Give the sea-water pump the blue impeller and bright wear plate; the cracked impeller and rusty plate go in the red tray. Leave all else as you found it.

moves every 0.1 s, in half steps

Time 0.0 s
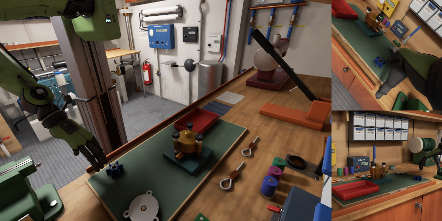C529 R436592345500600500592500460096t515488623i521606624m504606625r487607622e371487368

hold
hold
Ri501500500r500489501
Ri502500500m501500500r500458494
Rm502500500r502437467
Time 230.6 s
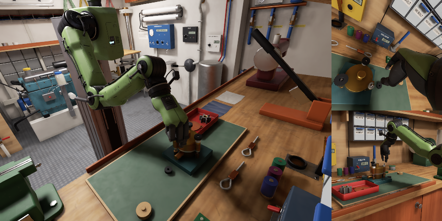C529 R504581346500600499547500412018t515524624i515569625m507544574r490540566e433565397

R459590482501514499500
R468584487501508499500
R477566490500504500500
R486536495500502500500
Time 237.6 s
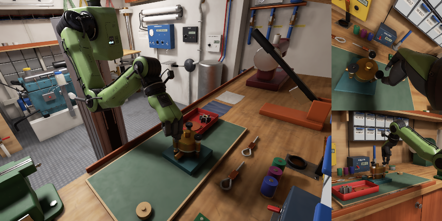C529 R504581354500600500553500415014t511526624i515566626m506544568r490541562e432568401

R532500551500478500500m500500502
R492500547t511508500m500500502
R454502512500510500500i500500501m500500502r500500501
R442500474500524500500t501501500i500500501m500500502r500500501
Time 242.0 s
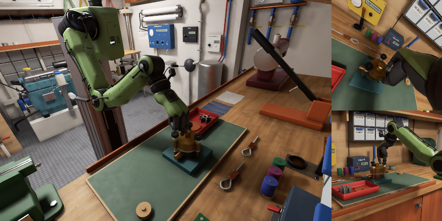C529 R506581362500600499560500420012t516528624i515566625m506544574r490540566e432571405

R453500463501524499500
R486504447501518501500t499498500i499493499
R530500467500500500500i500494499
R558500507500482500500i500498500
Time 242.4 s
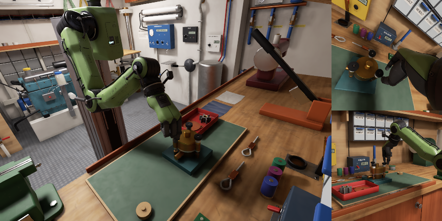C529 R502581354501600500550500414013t515528624i515567625m506544574r490540566e431568401

R547500540500476500500
R511498553499484499500t509506500i500501500
R470500533500500500500t508509500
R443502494500518500500t502502500
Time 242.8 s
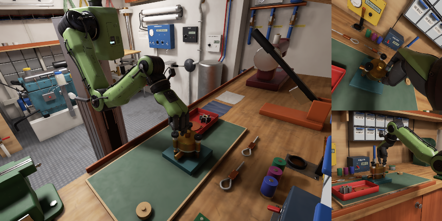C529 R506581362500600500560500420013t516527624i515567625m506544574r490540566e432571405

R454500461500524500500t499500500
R486502447501516501500i499492499
R530498467500500500500i500494499
R558500507500482500500i500498500
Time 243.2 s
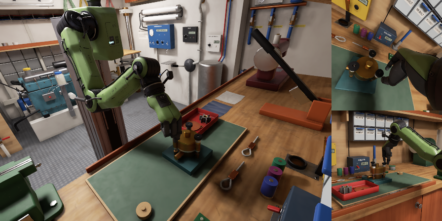C529 R503581354500600500552500414013t514527624i515567625m506544574r490540566e431568401

R547500540500476500500
R511498553499484499500t510506500
R472500531500500500500t509509500
R443502494500518500500t502502500
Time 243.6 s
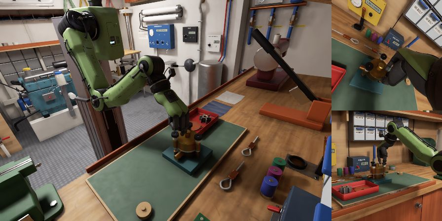C529 R506581362500600500560500420013t516527624i515566626m506544574r490540566e432571405

R454500461500524500500t499500500
R486504447501518501500
R528498466500500500500i500494499
R556500507500482500500i500499500
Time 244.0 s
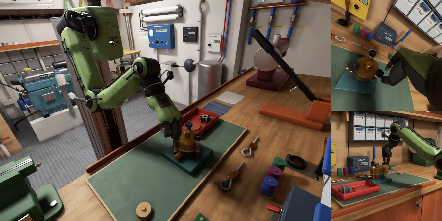C529 R503582354500600500552500414013t514526624i515566626m506544574r490540566e431568401

R547500540500476500500
R513498555499484499500t509506500
R472500531500500500500t508509499
R442502493500520500500t502502500
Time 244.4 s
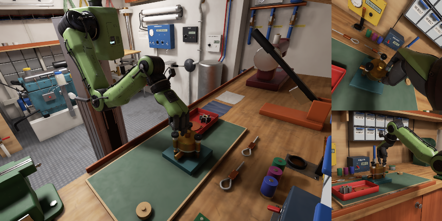C529 R506582362500600500560500420013t516527624i515566626m506544574r490540566e432571405

R453500463500524500500t499500500
R483504450501516501500i499493498
R527498470500500500500i500494499
R557498509500482500500i500499500
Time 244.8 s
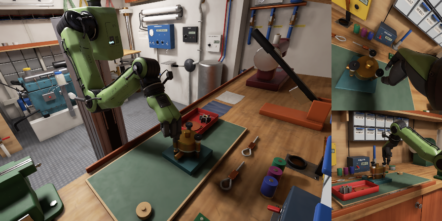C529 R503582354500600500552500414013t514527624i515566625m506544574r490540566e431569401

R549500539500476500500
R514498547499484499500t508505500
R473498527500502500500t506507500
R444500490500520500500t501502500
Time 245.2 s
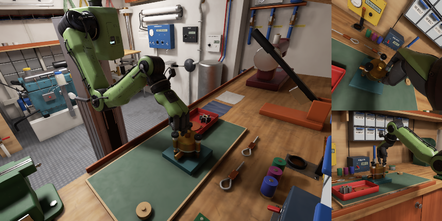C529 R506582362500600500560500420013t516527625i515566626m506544574r490540566e432571405

R458500472500520500500
R493504480500504503500t499499500
R522500496500494500500i500494499
Ri500496499
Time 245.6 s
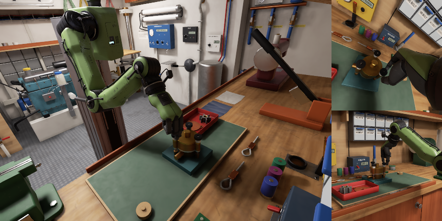C529 R504582358500600500555500417013t515527625i515567626m506544574r490540566e431570403

R509500502i500499500
hold
hold
hold
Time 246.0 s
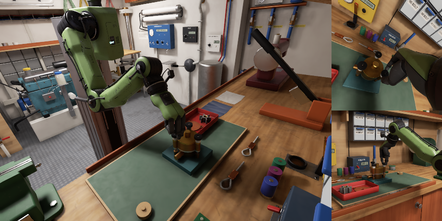C529 R505582358500600500556500417013t515527625i515566626m506544574r490540566e431570403

R501478501t500497500i500503500
R501462501499500501500
R500468500
hold
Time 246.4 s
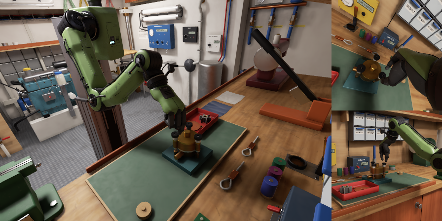C529 R505576358500600499556500417017t515524625i515569626m506544574r490540566e433568402

hold
hold
hold
Rt500496501i500506501m500500505
Rt500486502i502518502m499501521
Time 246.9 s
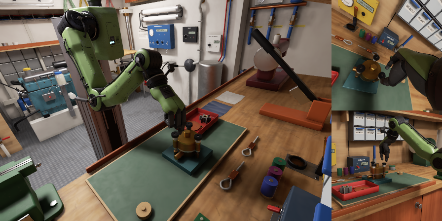C529 R505576358500600499556500417022t515521625i516573627m506543578r490540566e433568402

Rt500474500i505528500m498522541
Rt500470497i506527497m499552543
Rt500478497i506518497m501554526
Rm502539507
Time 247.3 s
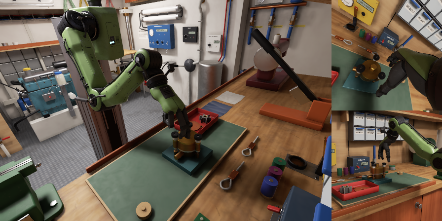C529 R505576358500600499556500417096t515489623i523605625m505595626r490540566e433568402

Rm501517500
hold
R503500503500498500500t500504501i500493501m500495500
R516498518500490500500t500512501i500485501m500488500
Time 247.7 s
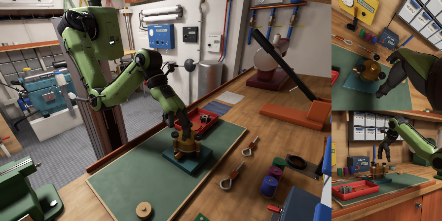C529 R505576358500600499557500418095t515491624i523600625m506602625r490540566e434568402

R533498532500482500500t500515501i500486501m500488500
R546498545500476500500t500513500i500488500m500488500
R549500550500474500500t500512500i500488500m500488500
R545498546501476499500t500513500i500489500m500488500
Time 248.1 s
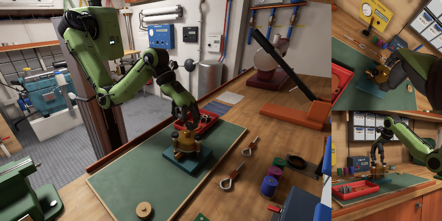C529 R514576368500600500570500429060t515509624i523582626m506585626r490540566e440568407

R534498537501482499500t500513500i500489500m500488500
R521498522500490500500t500511500i500488500m500488500
R509500508500496500500t500509500i500495500m500489500
R501500501t500502500i500495500m500495500
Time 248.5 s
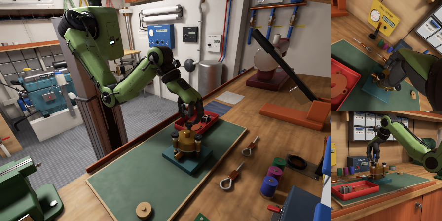C529 R518576371500600500575500434034t515522624i523571626m506570626r490540566e443568411

Rt500503500m500497500
Rt500501500
Rt500506499i500497499m500496499r500500499
Rt500502500i500499500m500499500r500499500
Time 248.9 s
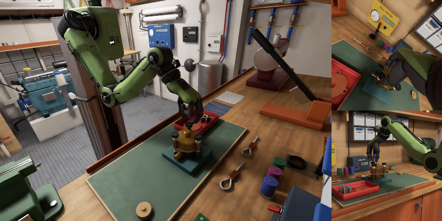C529 R518576371500600500575500434027t515525624i523567625m506567625r490540565e443568411

Rt500501500r500500501
R500500500499498501500i500501500r500500501
R501502501493490502500
R500504503487480505500
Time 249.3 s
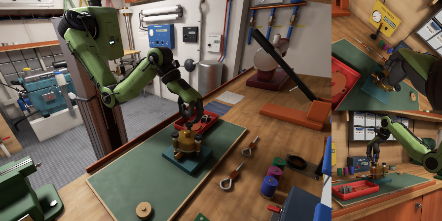C529 R518576371500600498577499436027t515525624i523568625m506568626r490540566e443568411

R502508504483472506500
R502508504482470508500
R502506504483472509500
R502506504485472511500
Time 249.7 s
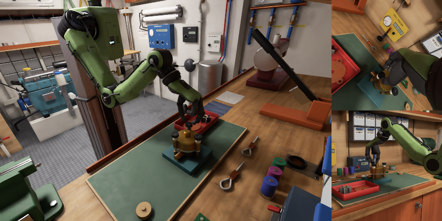C529 R518577371495599484589497455028t515525624i523568625m506568626r490540566e442570413

R502508504484472512500
R502512504484472512500
R500520506485474508500
R499528504485478505500
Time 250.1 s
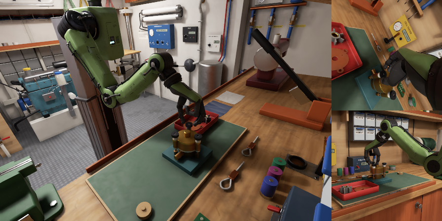C529 R518581372492595471596500473028t515525624i523568625m506568626r490540566e442571415

R500520503492486503500
hold
R501500501
hold
Rt500504500i500497500m500495500
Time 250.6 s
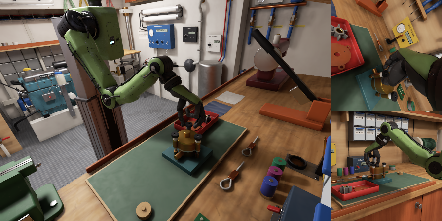C529 R518583372492595468597500477028t515525624i523568625m506568626r490540566e440572416

Rt500505500i500496500
Rt500505500i500496500m500494500
Rt500499500i500496500m500494500
Ri500496500m500499500
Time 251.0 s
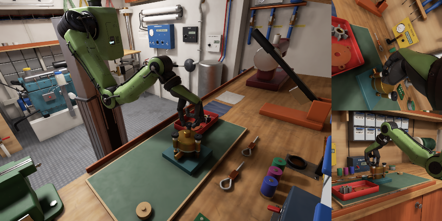C529 R518582372493595469597500477020t515527625i523563625m506562626r490540566e440572416

Ri500496500
Ri500495500
Rt500503500i500499500m500498499
Rt501507499i500498499m500496499r500500499
Rt501511497i499496498m500494497r500500497
Rt501509498m500495498
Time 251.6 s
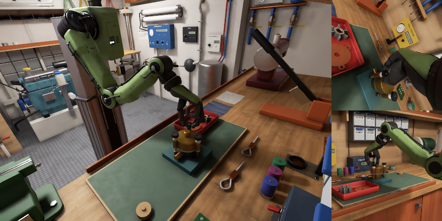C529 R518582372493595469597500477017t515528624i524560625m506561626r490540565e441572416

Rm500495498r500500497
Rt500508498r500500497
Rr500500497
hold
Rr500501497
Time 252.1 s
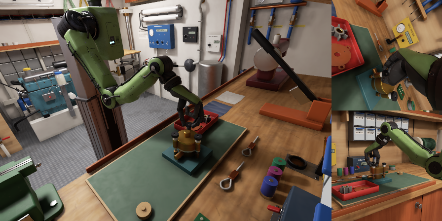C529 R518583372493595469597500477017t515529624i524560625m506561625r490540560e441572416

hold
hold
Rr500501498
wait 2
Rt501515496i499493498m500492497r500501500
R499498501501502499500t502523492i498489496m500488495
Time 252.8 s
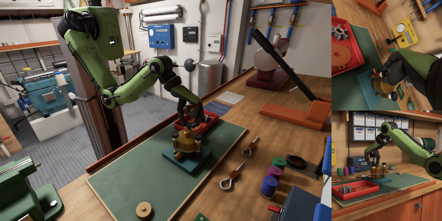C529 R518583372493595469597500477017t515529624i524560625m506561625r490542557e440572416

R499498499510514495500t502525491i498488496m499487494
R500498497520528493500r500500499
R500498494524538492500
R500498494525540490500m500487494
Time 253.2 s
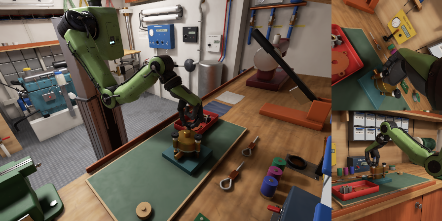C529 R518583372492598481592500461015t513530624i524559625m505560625r490543556e441571414

R498498493523542486500t506527489i498488495m500485493
R495498493522542485500t508531488i497487495m500484493
R495498493522542485500t509534485i497486494m499482491
R497498494520540483500
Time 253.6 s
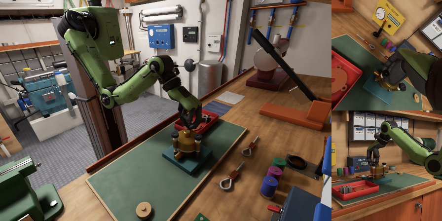C529 R518583371500600499576500435014t512530624i524559625m507560625r490543556e441570412

R496498496517540481500t509534485
R496498496517536481500i497485494
R497498497511524488500
hold
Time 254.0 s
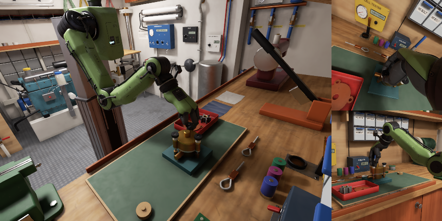C529 R518582371512599509559500420014t513530624i525558625m507560625r490543556e438571412

hold
Rt506526490i497488495m499487494
Rt502509498i499496499m500495499
Rt499499500i500501500m500501500
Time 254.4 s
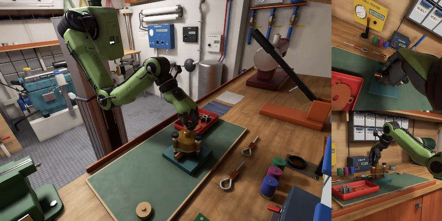C529 R518582371513599509558500419015t514529624i525559625m507560625r490543556e438571412

Rt499498500i500502500m500502500
Rt500498500i500503500m500503500
Rt500497500i500504500m500504500
Rt501496500i499507500m500506500r500498504
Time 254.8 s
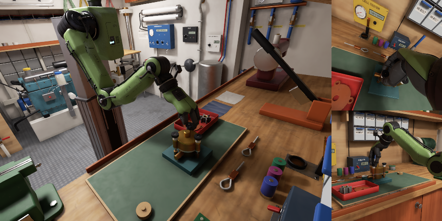C529 R518582371513599509558500419022t513526624i525562625m507563625r490543556e438571412

Rt501499500r500499505
Rt501500500r500500506
Rt501501500i499501500r500499506
R500500500499496501500
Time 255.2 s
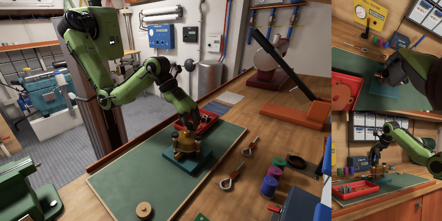C529 R518582371513599509558500419028t514525624i524568625m507568625r490541563e438571412

R501500501491482510500r500499503
R503500503483464519500
R504500504477452522500
R505500507474450522500
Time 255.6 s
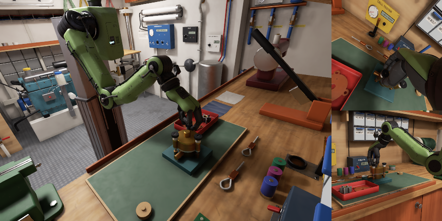C529 R518582371501600500575499434028t515525624i524568625m507568625r490540566e440570412

R505500507473448518500
R503500508471448517500
R500502508470450516500
R499502507471456511500
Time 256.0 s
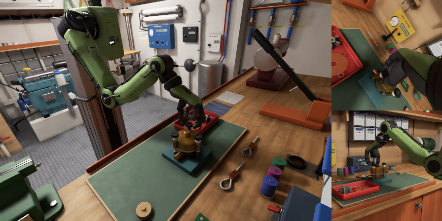C529 R518582372492598480592500461028t515525624i524568625m507568625r490540566e441571415

R499500504480472507500
R500500503
hold
hold
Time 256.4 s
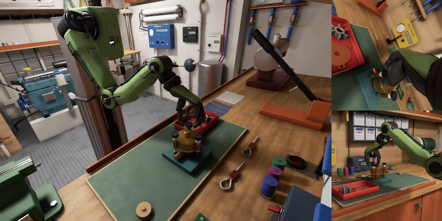C529 R518582372493594468597500477028t515525624i524568625m507568625r490540566e440572416

Rt500504500i500496500m499496500
Rt500505500i500495500
Rt500505500i500495500m500496500
Rt500505500i500495500m500496500
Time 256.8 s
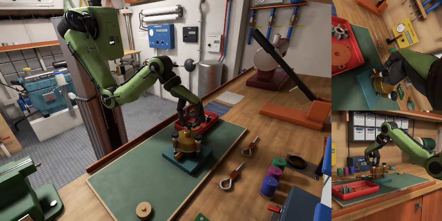C529 R518582372492595468597500477021t515528625i524564625m506564625r490540566e440572416

Rt500499500i500495500m500496500
Ri500500499m500496501
Rt501514496i499494498m500496498r500500499
Rt503529490i498488496m500491495r500500497
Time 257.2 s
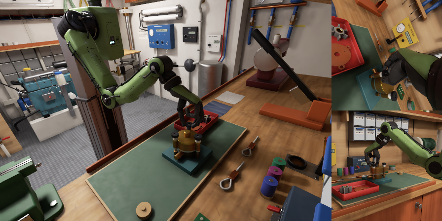C529 R518583372492595468597500477017t515529624i524561625m506561625r490540565e440572416

R500500500501502499500t503529489i498487496m499490494
R501498499510514495500t503525491i498488496m499490495r500500497
R503498497520528493500r500500497
R503498494525538490500t504526490i497487495m500489495
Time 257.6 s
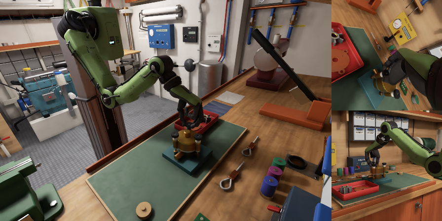C529 R518583372492597478593500464015t512531624i524560625m506561625r490540561e441571415

R501498493525540490500i497488496r500500497
R501498493525542487500t507530488i497487495m500488494
R498498493522542485500t509533485i497486494m499486493r500501497
R498498493520542483500t510535484i497485494m499485493
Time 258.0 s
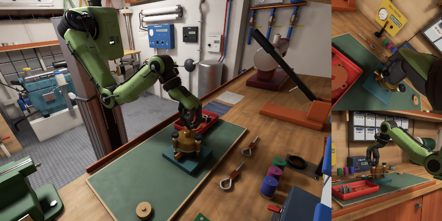C529 R518583372498600497579500439014t510531624i524559625m506561624r490541558e441570413

R497498494519542482500t511535484r500501498
R495498493520540481500t511534485r500501499
R497498494517536481500
R498498496511524488500t512534484r500501499
